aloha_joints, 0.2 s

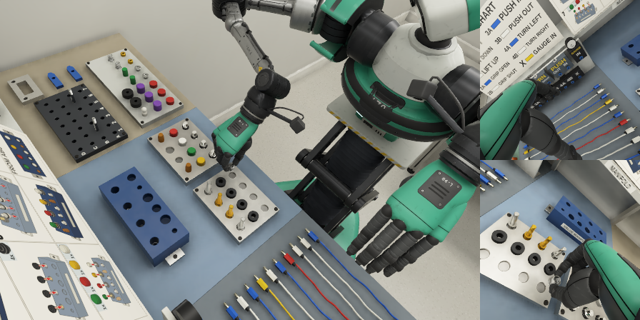R joints 92 61 -90 132 49 -77 76, 455 -146 68, 0 0 -100, 100 0 0, 4, tips 15 32 124, 16 59 126, 6 44 66, -10 41 59, -21 40 54. L joints 104 55 -61 116 76 -100 55, 475 182 296, 0 0 -100, -100 0 0, 96, tips 15 12 123, 21 -106 124, 4 -106 125, -13 -107 122, -28 -104 102. Torso joints 235. Base. Camera 814 157 727, -47 -37 -80, -74 66 13
[1.810, 0.964, -1.063, 2.028, 1.321, -1.746, 0.965, 1.00, 0.015, 0.012, 0.123, 0.021, -0.106, 0.124, 0.004, -0.106, 0.125, -0.013, -0.107, 0.122, -0.028, -0.104, 0.102, 1.609, 1.061, -1.572, 2.301, 0.855, -1.346, 1.323, 0.05, 0.015, 0.032, 0.124, 0.016, 0.059, 0.126, 0.006, 0.044, 0.066, -0.010, 0.041, 0.059, -0.021, 0.040, 0.054, 0.235, 0.000, 0.000, 0.000]

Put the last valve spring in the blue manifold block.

[1.810, 0.964, -1.063, 2.027, 1.321, -1.745, 0.965, 1.00, 0.015, 0.012, 0.123, 0.021, -0.106, 0.124, 0.004, -0.106, 0.125, -0.013, -0.107, 0.122, -0.028, -0.104, 0.102, 1.665, 1.052, -1.559, 2.174, 0.946, -1.299, 1.207, 0.00, 0.016, 0.039, 0.122, 0.017, 0.052, 0.123, 0.006, 0.044, 0.065, -0.010, 0.041, 0.058, -0.021, 0.040, 0.054, 0.236, 0.000, 0.000, 0.000]
